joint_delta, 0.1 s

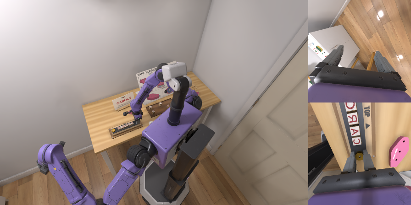R joints 139 -14 31 113 -15 -31 170, 387 -24 45, 0 0 -100, 95 -33 0, 25. L joints 144 111 71 116 -57 -145 166, 359 589 285, 26 31 -91, -88 -32 -36, 94. Torso joints 752. Base. Camera -181 445 1142, 42 -50 -76, -73 -68 4

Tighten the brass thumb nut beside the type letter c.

R501500500502500501500510 B500500500
